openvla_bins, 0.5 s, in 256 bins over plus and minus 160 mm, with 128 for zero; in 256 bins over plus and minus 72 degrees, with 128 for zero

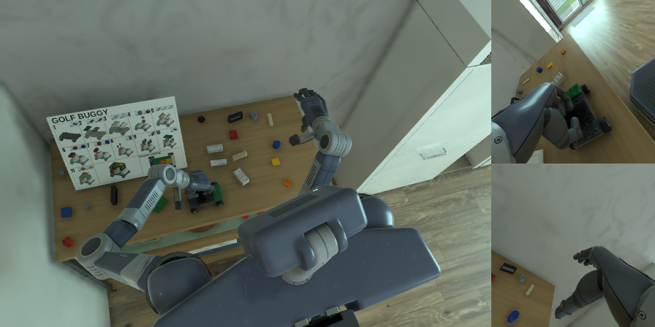R 182 -170 1172, -14 -3 99, -17 -98 -6, 96, tips 15 -12 123, 21 106 124, 4 106 125, -13 107 122, -28 104 102. L -167 116 1310, -9 47 88, -94 25 -22, 8, tips 18 -31 107, 18 -62 108, 7 -44 65, -10 -42 58, -22 -40 53. Base. Camera 1268, 9 -47 -88

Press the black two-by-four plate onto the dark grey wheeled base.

128 128 128 128 128 128 255 128 128 128 128 128 128 128 128 128 128 128 128 128 128 128 127 128 130 128 129 130 0 128 128 128 128 128 128 128 128 128 128 128 128 128 128 128 128 128 128
